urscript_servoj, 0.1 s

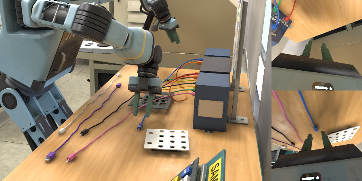R joints 116 35 -118 105 -105 92 -15, 460 -274 51, -1 -50 -86, 100 -2 0, 32. L joints 138 68 -122 127 -119 85 -73, 462 393 175, 35 36 -86, -71 70 0, 33. Torso joints 425. Base. Camera 733 -1383 528, -24 91 -33, 97 26 0
servoj([2.0306, 0.6043, -2.0659, 1.8382, -1.8326, 1.6094, -0.2668]) # right
rq_move(181) # right
servoj([2.4118, 1.1941, -2.1259, 2.2247, -2.0750, 1.4813, -1.2743]) # left
rq_move(180) # left
set_torso([0.425])
set_base([0.000, 0.000, 0.0000])

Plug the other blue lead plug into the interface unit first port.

servoj([2.0315, 0.6048, -2.0656, 1.8386, -1.8327, 1.6093, -0.2675]) # right
servoj([2.4109, 1.2176, -2.1193, 2.2173, -2.0596, 1.5376, -1.1999]) # left
set_base([0.000, 0.000, -0.0005])
